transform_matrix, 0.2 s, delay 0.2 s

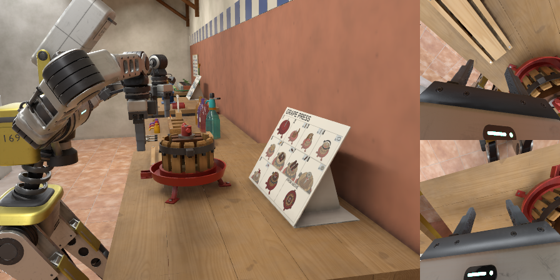R 290 -179 232, 1 1 -100, 0 100 1, 68. L 349 361 233, 0 0 -100, 58 -81 0, 70. Base. Camera 344 -1137 445, 13 97 -22, 99 -14 -3
right matrix: -1.000 -0.005 0.009 0.290 -0.004 1.000 0.005 -0.179 -0.009 0.005 -1.000 0.232; gripper: 0.068
left matrix: 0.812 0.583 0.000 0.349 0.583 -0.812 -0.005 0.361 -0.003 0.004 -1.000 0.233; gripper: 0.070
base: 0.000 0.000 0.000

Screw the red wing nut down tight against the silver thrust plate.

done
